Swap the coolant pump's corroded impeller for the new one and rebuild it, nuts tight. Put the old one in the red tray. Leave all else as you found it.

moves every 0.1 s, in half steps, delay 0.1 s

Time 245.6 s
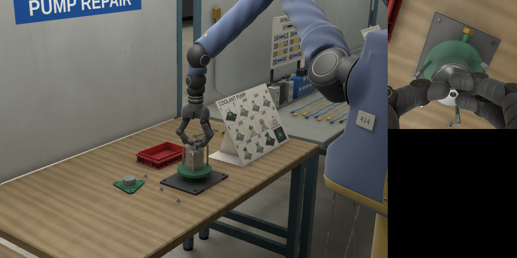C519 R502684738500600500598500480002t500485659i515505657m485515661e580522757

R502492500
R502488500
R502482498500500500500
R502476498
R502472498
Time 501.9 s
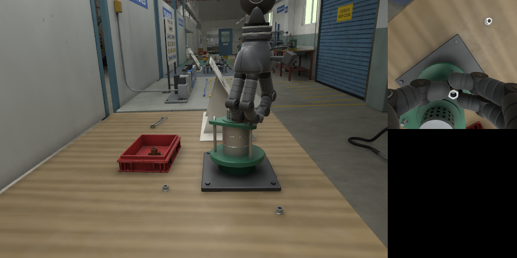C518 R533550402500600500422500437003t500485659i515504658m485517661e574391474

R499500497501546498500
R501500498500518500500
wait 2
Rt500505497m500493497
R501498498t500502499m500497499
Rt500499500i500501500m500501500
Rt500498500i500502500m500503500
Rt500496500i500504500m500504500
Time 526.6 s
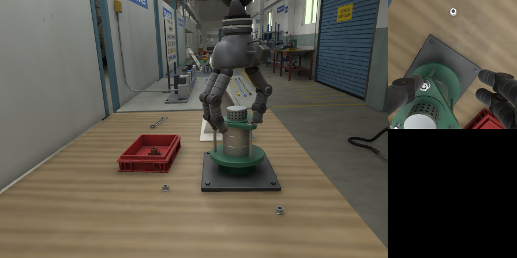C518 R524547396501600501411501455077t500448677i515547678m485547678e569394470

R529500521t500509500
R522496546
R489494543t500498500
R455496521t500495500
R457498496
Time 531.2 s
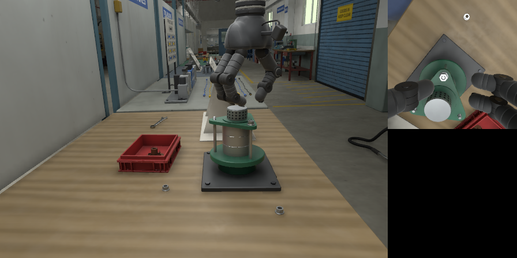C518 R530537399500600500420500440045t500465660i515532661m485532661e578386474

R519500450500428500500t500503500i500495500m500495500
R519502450500428500500t500506500i500495500m500495500
R519506453502428501500t500507500i500496500
R522512452500428500500
R522526452500428500500t500503500
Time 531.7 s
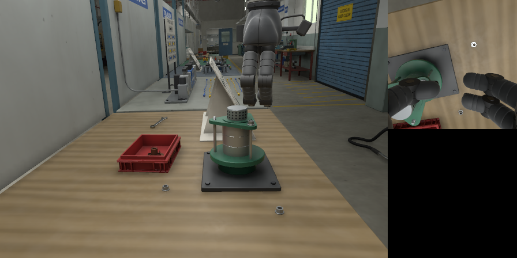C518 R534537385500600500479500402026t500474659i515522660m485522660e570386465

R519540453499428502500t500499500i500499500m500499500
R518562454499430502500t500501498i500497499m500497499
R518578459500436500500t500500499i500499500m500499500
R517590463500444500500t500502500i500501500m500501500
R515592469499452502500t500501501
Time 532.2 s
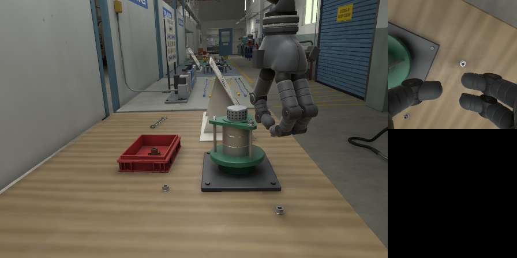C518 R538550374500600500535500407022t500476657i515520659m485520659e559396457

R513590477499464502500
R510588485499476502500
R507578493499488502500
R504564498
R503548502
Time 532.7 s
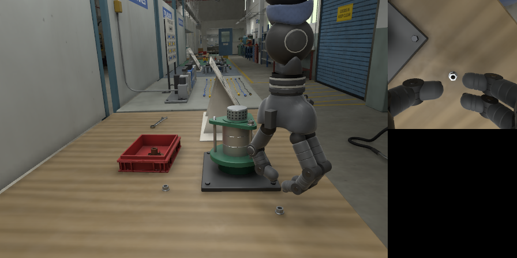C518 R541576369501600500561500421023t500477658i515522660m485522660e545417448

R503536502
R503518499
hold
hold
hold
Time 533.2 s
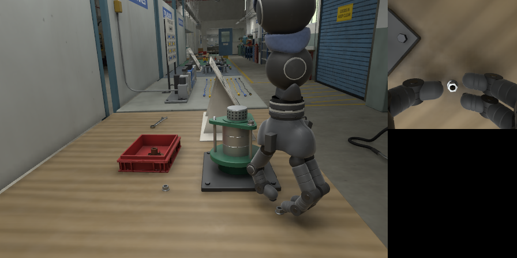C518 R541583369500600500561500421023t500477658i515522660m485522660e544421447

R503498502
R503504502
R503508502
R503510502
R503508502
R503508502
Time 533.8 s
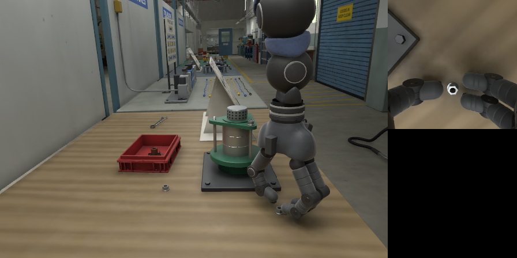C518 R541585369500600500561500421023t500477658i515522660m485522660e543422447

R503508499
R503510499
R502510501
R502506501
R502496501i500500501m500500501
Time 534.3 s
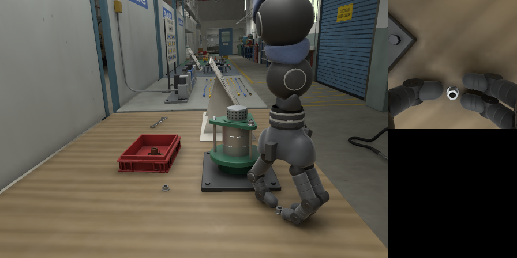C518 R541587369500600500561500421023t500477658i515522659m485522659e542424446

hold
Rt500500501
hold
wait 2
Rt500505500i500495500m500495500
hold
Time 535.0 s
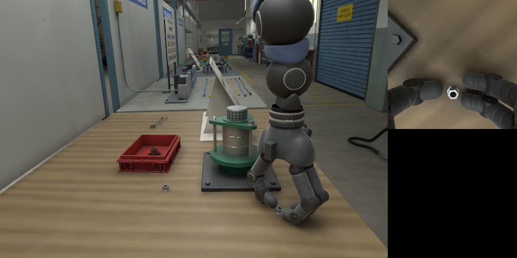C518 R541587369500600500561500421022t500477659i515522660m485522660e542424446

R504496501i500495500m500495500
Rt500503500i500495500m500495500
Rt500503500i500495500m500495500
Rt500503500i500495500m500495500
Rt500499500i500495500m500500499
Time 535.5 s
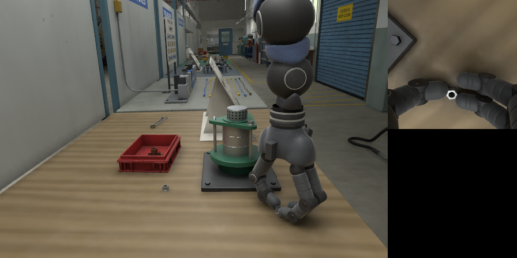C518 R541587369500600500561500421009t500483659i515514660m485515661e542423446

R502498501i500495500
Rt500501499i500498500m500498499
Rt500503498i500500499m500497499
Rt500505498i500499499m500496499
Rt500506497i500498498m500495497
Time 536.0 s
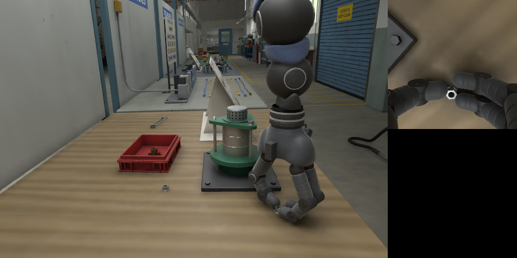C518 R541587369500600500561500421007t500483659i515509659m485515660e542423446

hold
Rm500493497
hold
hold
R502496501
R502494501
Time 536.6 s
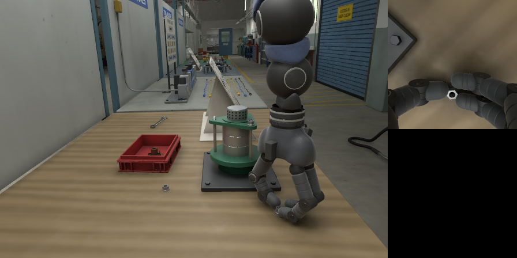C518 R541587369500600500561500421006t500483659i515507658m485515661e542423446

R502488501
R503484499
R503474499
R503462502
R503462502
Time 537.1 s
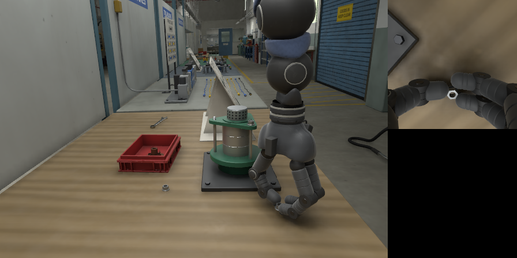C518 R541584369500600500561500421006t500484659i515507658m485515661e543421447

R503478499
hold
hold
hold
R503496502
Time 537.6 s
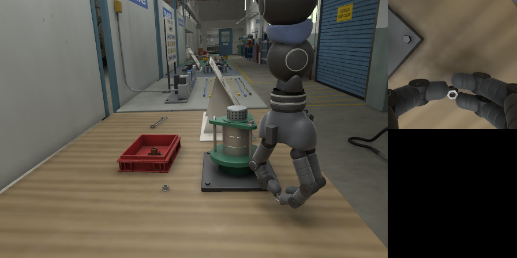C518 R541580369500600500561500421006t500484659i515507658m485515661e545418448

hold
hold
hold
R502470501
R502442504500498500500
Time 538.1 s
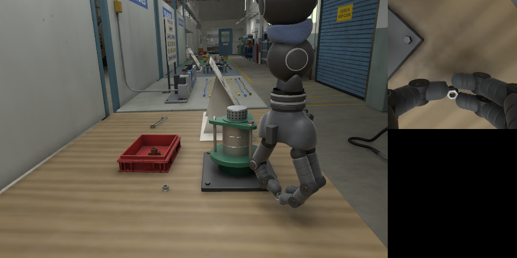C518 R541580369500600500561500421006t500484659i515507658m485515661e545418448

R502414508500494500500
R502400516500490500500t500504498m500492496
R501394524500484500500
R500394533500478500500
R496400546501470498500
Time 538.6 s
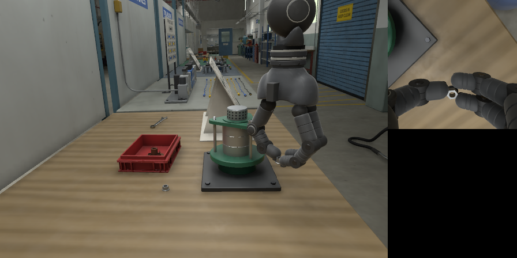C518 R541556373500600500568500427006t500483659i515507658m485515661e558395455

R495406554501462498500
R493424572500452500500
R492444588500440500500e577436539
R491468602502432501500e568452535
R489486608502428501500
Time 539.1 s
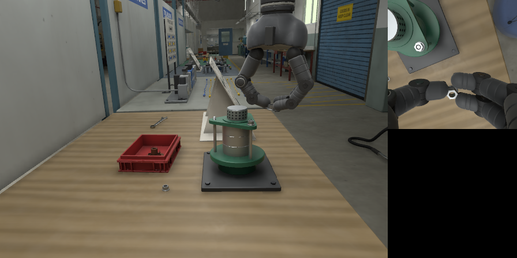C518 R539537388500600500590500456006t500483659i515507658m485515661e575377462

R489496608500428500500
R489498603502430501500
R493504587502442501500
R496512564502456501500
R498522539502472501500
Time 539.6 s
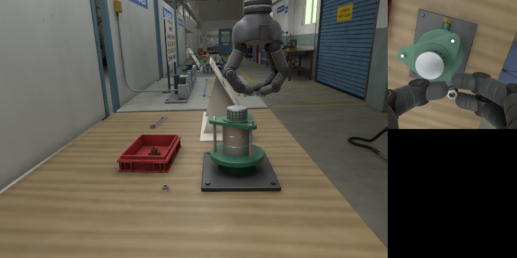C518 R536537416500600500598500520006t500483659i515507658m485515661e589368469

R501528517502486501500
R502520504
hold
hold
hold
